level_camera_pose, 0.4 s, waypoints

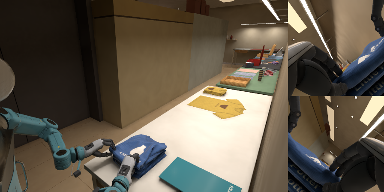R -53 543 591, 27 64 72, 23 -77 60, 24, tips 15 27 125, 21 66 125, 4 67 125. L -172 543 687, 64 65 42, -54 76 -35, 15, tips 15 -35 124, 21 -66 125, 4 -64 125. Base. Camera 1413, 0 34 94, 100 1 0
R487636398527564572523423560024t500500500i500500500m500500500 L457636422564565542446576465015t500500500i500500500m500500500 B500500500

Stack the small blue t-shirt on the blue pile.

R484630391524574563527432569024 L451630418557574537439567459023t500507500i500501500m500497500
